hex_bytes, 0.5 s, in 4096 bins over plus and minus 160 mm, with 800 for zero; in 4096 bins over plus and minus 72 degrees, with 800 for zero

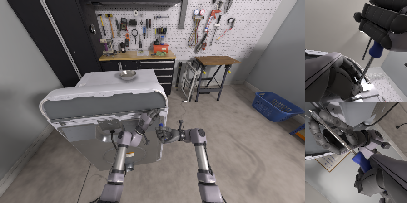R 28 429 308, -50 -85 -18, -86 51 -1, 0, tips 18 63 108, 21 40 64, 5 38 65, -11 36 64, -26 35 59. L 34 482 453, 71 4 70, -2 100 -3, 7, tips 16 -37 124, 22 -62 125, 5 -57 125, -11 -37 59, -27 -36 54. Base. Head 0 40. Camera 1385, 0 64 76, 100 0 0

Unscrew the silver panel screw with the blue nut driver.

794A5271036B75E8CBFFF81780A7D48007FC7FF8007F980180B7D5783800800800800800800800800800FFF800800800800800800800800800800800800800800800800800800800800
